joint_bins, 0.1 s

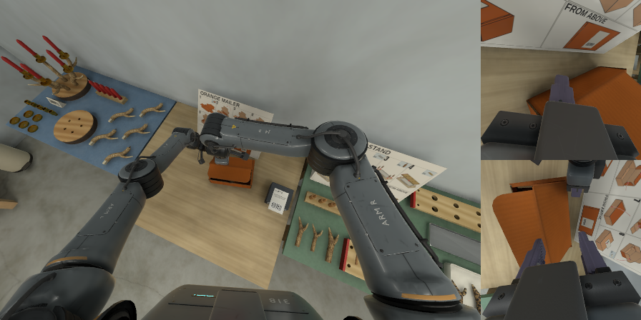R joints 83 -5 -103 76 -75 -17 82, 487 84 261, 24 0 -97, 97 -2 24, 56. L joints 55 13 -88 25 -43 29 78, 594 126 68, 12 -62 -77, -43 -73 53, 0. Torso joints 592. Base. Camera 216 3 919, 36 2 -93, 6 -100 0

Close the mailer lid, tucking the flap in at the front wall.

128 128 128 129 128 128 129 152 127 130 130 131 127 125 127 1 128 128 128 128
